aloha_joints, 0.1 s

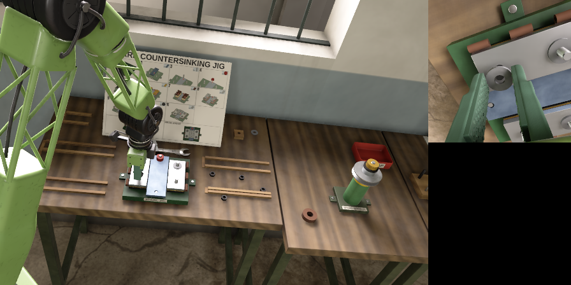R joints -11 20 135 0 24 -118, 564 97 59, 0 0 -100, 78 63 0, 26. Torso joints 539. Base. Camera 17 -529 1003, 60 42 -68, 67 -73 15
[-0.189, 0.351, 2.365, 0.001, 0.424, -2.059, 0.25, 0.539, 0.000, 0.000, 0.000]

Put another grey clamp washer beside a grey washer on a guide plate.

[-0.189, 0.364, 2.372, 0.000, 0.403, -2.059, 0.14, 0.539, 0.000, 0.000, 0.000]
